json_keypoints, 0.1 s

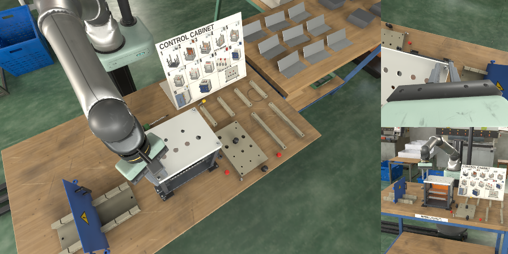R 792 -82 241, 35 12 -93, 33 -94 0, 21. Base. Camera 935 -81 750, -40 26 -88, 52 86 2
{"arm": {"points": [749.5, -97.0, 352.8, 784.9, -63.2, 241.4, 798.5, -101.8, 241.5]}, "base": [0.0, 0.0, 0.000]}

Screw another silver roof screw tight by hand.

{"arm": {"points": [756.4, -109.7, 351.8, 778.4, -65.9, 240.4, 804.1, -97.8, 240.5]}}
